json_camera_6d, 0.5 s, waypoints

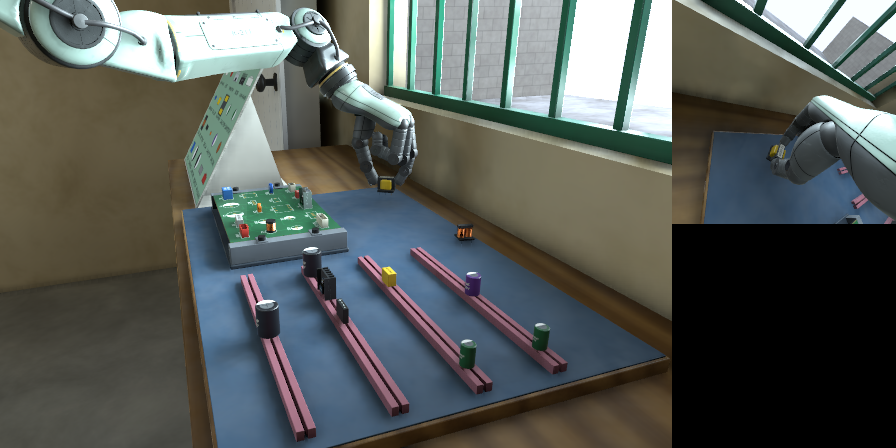R 87 -83 856, 6 94 34, 96 3 -28, 14, tips 20 33 148, 20 78 149, 8 54 78, -14 51 69. Base. Camera 291, -2 -94 -35
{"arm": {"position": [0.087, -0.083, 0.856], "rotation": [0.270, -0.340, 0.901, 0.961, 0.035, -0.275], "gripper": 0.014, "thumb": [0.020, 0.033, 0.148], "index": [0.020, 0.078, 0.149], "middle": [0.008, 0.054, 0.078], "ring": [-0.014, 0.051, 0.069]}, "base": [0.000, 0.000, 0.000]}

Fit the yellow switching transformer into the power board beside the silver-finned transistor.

{"arm": {"position": [0.060, -0.118, 0.826], "rotation": [-0.055, -0.346, 0.937, 0.997, -0.077, 0.031], "gripper": 0.000, "thumb": [0.020, 0.037, 0.147], "index": [0.021, 0.075, 0.149], "middle": [0.008, 0.054, 0.077], "ring": [-0.014, 0.051, 0.069]}, "base": [0.000, 0.000, 0.000]}
